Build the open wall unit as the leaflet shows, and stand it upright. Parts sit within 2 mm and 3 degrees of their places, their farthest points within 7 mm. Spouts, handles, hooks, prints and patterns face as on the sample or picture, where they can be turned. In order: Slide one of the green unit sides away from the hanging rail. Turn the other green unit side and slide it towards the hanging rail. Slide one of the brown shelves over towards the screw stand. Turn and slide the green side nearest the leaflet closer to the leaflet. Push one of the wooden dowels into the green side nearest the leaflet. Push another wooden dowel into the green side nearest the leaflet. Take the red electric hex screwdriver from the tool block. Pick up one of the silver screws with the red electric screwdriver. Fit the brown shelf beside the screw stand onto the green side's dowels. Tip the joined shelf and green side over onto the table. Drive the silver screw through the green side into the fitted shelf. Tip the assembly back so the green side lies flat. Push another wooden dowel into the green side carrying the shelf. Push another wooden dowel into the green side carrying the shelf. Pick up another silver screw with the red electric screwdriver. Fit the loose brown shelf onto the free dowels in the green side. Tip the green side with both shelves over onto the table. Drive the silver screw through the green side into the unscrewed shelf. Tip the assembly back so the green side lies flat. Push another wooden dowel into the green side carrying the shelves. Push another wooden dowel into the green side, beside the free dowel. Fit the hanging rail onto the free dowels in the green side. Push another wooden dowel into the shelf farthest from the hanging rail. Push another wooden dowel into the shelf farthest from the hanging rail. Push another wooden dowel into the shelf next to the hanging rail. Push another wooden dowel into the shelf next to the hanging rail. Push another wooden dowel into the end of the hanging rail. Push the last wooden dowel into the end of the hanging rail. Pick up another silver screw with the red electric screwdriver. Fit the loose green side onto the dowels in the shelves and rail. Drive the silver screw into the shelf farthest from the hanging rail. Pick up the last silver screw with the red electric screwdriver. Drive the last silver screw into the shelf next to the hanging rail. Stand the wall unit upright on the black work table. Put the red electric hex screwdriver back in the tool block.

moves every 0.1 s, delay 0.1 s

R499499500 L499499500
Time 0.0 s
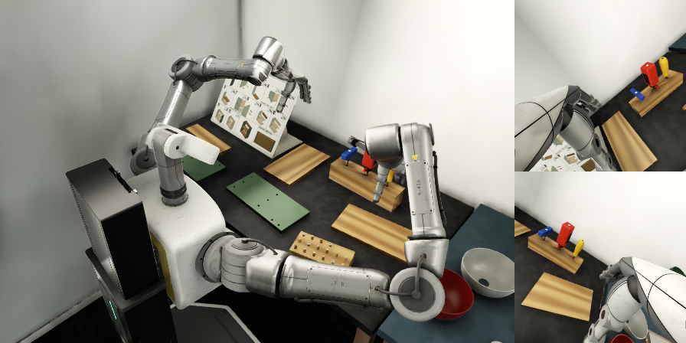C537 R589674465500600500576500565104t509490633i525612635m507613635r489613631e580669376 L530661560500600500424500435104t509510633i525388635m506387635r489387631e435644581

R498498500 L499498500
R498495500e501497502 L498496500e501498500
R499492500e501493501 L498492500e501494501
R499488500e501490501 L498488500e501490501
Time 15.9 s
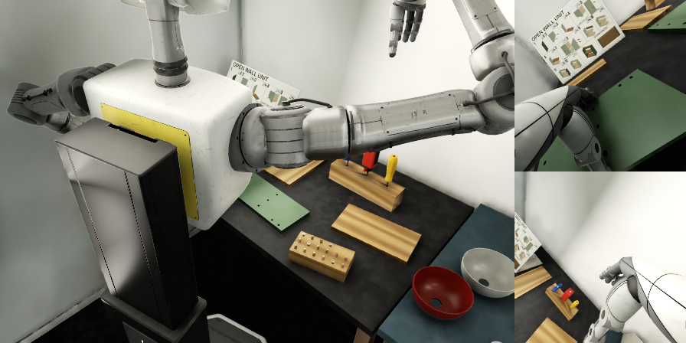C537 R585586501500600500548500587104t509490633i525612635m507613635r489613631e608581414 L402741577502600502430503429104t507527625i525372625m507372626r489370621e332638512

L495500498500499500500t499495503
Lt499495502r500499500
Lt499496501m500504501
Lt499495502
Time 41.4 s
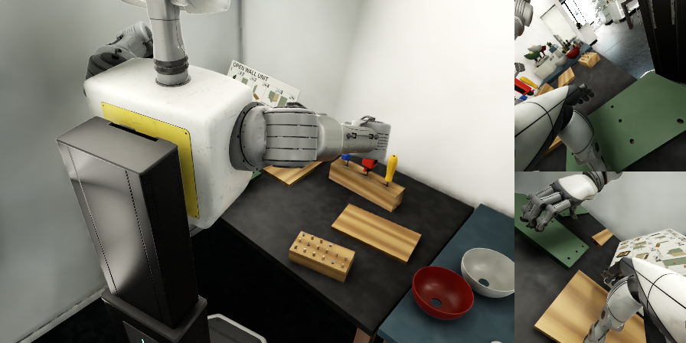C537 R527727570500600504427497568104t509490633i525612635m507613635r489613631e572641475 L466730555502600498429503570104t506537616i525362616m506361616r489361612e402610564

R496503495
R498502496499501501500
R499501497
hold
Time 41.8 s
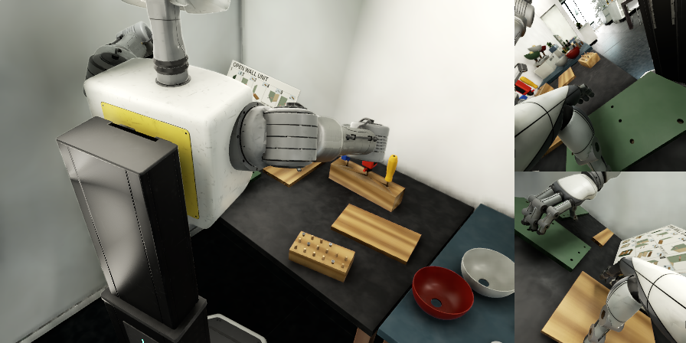C537 R526729568498600502428497570104t509490633i525612635m507613635r489613631e571643475 L466730555502600498429503570104t506537616i525362616m506361616r489361612e402610564

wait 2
Rt500496499i500506498m500502499
Rt498487494i500516491m500511494r500506497
Rt498478488i500522486m500520487r500517490
Rt498477485i500522482m500525481r500525483
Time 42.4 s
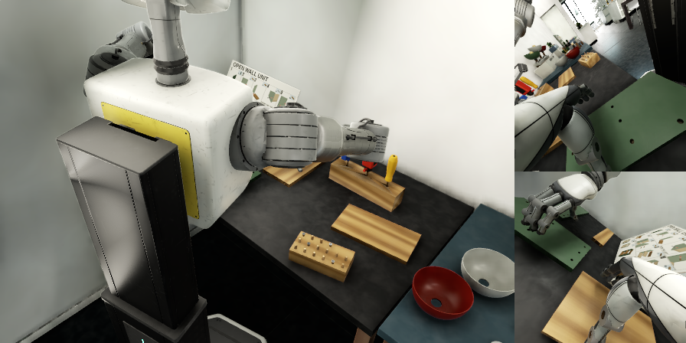C537 R525729568498600502428497570104t508481629i525623630m507620631r489617629e571643475 L466730555502600498429503570104t506537616i525362616m506361616r489361612e402610564

Rt499484488i500513487m500516486r500523481
Ri500508491m500510490r500512488
Rt500497497r500505494
hold
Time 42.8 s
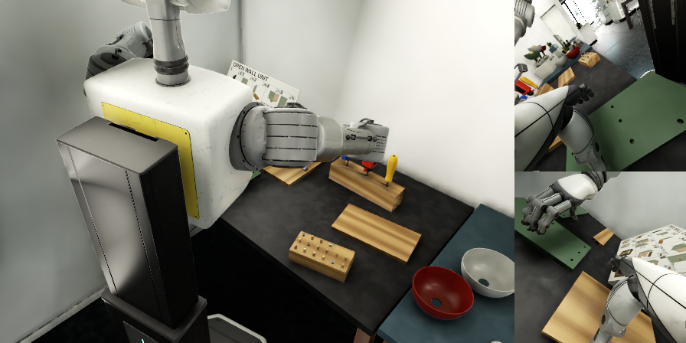C537 R525729568498600502428497570104t506461615i525641613m507642613r489642610e571643475 L466730555502600498429503570104t506537616i525362616m506361616r489361612e402610564

R500500498i500497502m500498502r500498502
R500507499r500496504
R500515499500499500500t499506505i500496503m500498501
R500519499t500501500i500500501m500499501r500499501
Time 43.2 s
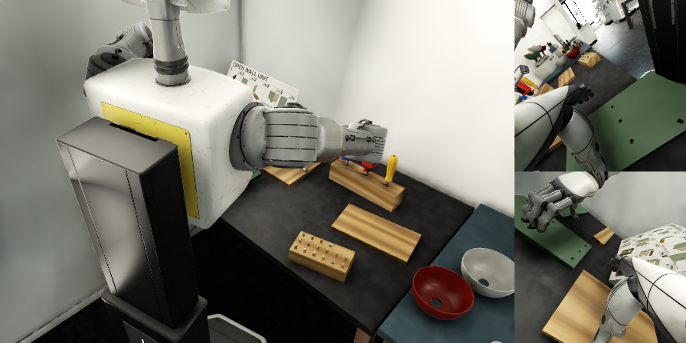C537 R525731568498600502428497569104t506461615i525639614m507641614r489640612e570644475 L466730555502600498429503570104t506537616i525362616m506361616r489361612e402610564

R500519499t500502501i500499502m500498503r500499501
R500515498t499507504i500495503m500496502
R500510498t500501500i500498501m500499501
R500506498t500499499
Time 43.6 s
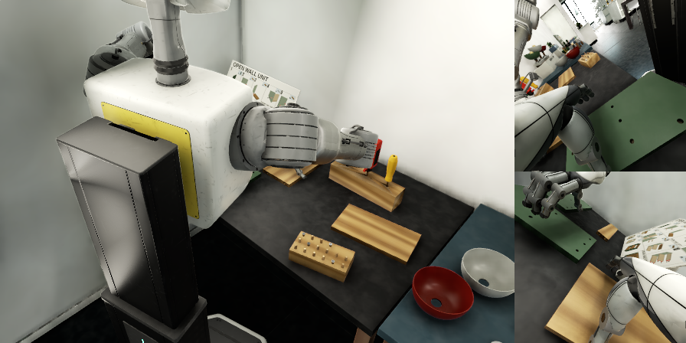C537 R526739568498600501427497569104t506467619i525636617m507637617r489639613e565649476 L466730555502600498429503570104t506537616i525362616m506361616r489361612e402610564

R500504498i500502499m500501500
hold
hold
hold
Rt500499499
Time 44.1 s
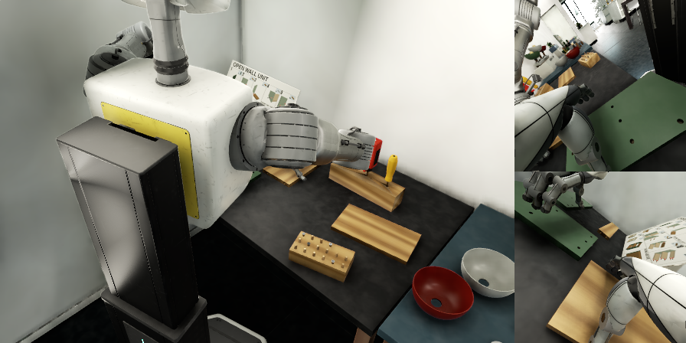C537 R526741568498600501428498569104t506464617i525637616m507638617r489638613e564650476 L466730555502600498429503570104t506537616i525362616m506361616r489361612e402610564

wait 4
Rt500504503i500497503m500497504r500496503
Rt500506507i500494506m500493506r500493506
Rt501510508i500491508m500490508r500490508
Rt500501501i500490508m500489508r500489509
Rt500496495i500492506m500489508r500489508
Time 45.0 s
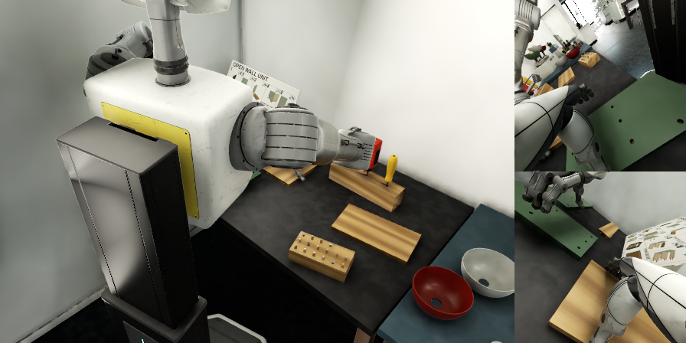C537 R526741568498600501428498569104t506469623i525632622m507632623r489631619e564650476 L466730555502600498429503570104t506537616i525362616m506361616r489361612e402610564

R500500498t500504503i500499500m500501498r500499500
Rt500512508i500500499r500501499
Rt501513509i500501498
Rt500510505i500500499m500500499r500501499
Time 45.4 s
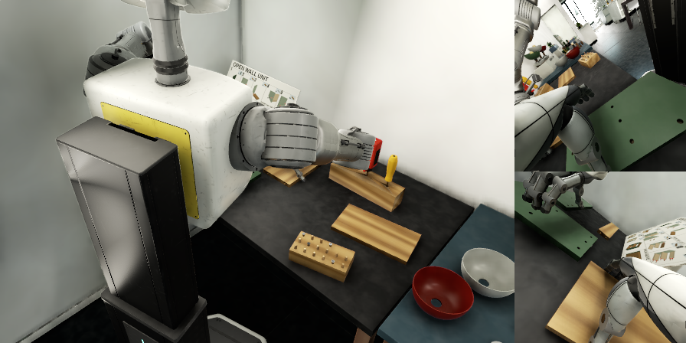C537 R526741569498600502428498569104t506468623i525628625m507629625r489627623e564650476 L466730555502600498429503570104t506537616i525362616m506361616r489361612e402610564

Rt500507503i500497501m500498501r500499500
R500499495501498500500t500508504i500495503m500497502
R501499489501496501500t500507504r500499500
R502499480500493501500t499507504
